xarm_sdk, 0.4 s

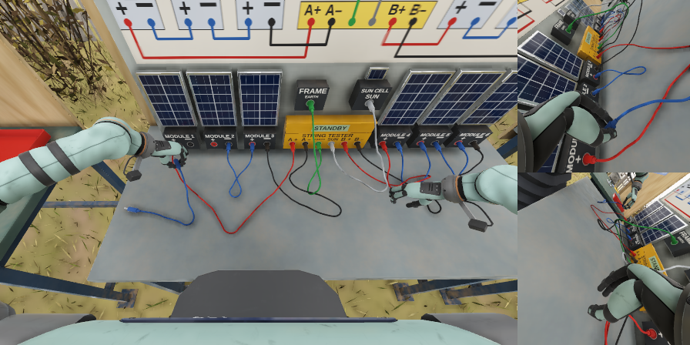R 350 -410 86, 13 -6 -99, 42 91 0, 26, tips 13 20 105, 18 58 105, 3 59 106. L 459 241 124, 12 7 -99, -55 84 -1, 9, tips 13 -27 104, 18 -48 106, 4 -49 105. Base. Head 0 54. Camera 72 -1 632, 57 0 -82, 0 -100 0
right.set_servo_cartesian([350.3, -410.0, 86.2, 179.9, 8.2, 155.2])
right.set_gripper_position(275)
right.move_thumb(13.0, 19.9, 104.6)
right.move_index(17.6, 58.3, 105.1)
right.move_middle(3.4, 58.7, 105.6)
left.set_servo_cartesian([458.7, 240.9, 124.4, -179.5, 7.8, -146.9])
left.set_gripper_position(93)
left.move_thumb(12.5, -27.0, 104.2)
left.move_index(17.5, -47.9, 105.8)
left.move_middle(3.6, -48.9, 105.1)
base.move(0.0, 0.0, 0.0)
head.move(-0.1, 54.1)

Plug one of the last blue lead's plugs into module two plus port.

right.set_servo_cartesian([350.4, -410.1, 86.1, 179.9, 8.2, 155.2])
right.set_gripper_position(268)
right.move_thumb(13.2, 20.8, 104.2)
right.move_index(18.3, 58.5, 105.0)
right.move_middle(4.2, 58.7, 105.6)
left.set_servo_cartesian([501.0, 170.1, 96.8, -179.8, 7.7, -168.8])
left.set_gripper_position(0)
left.move_thumb(15.5, -46.1, 97.1)
left.move_index(16.3, -33.9, 99.8)
left.move_middle(3.6, -43.9, 103.1)
base.move(0.1, 0.0, 0.0)
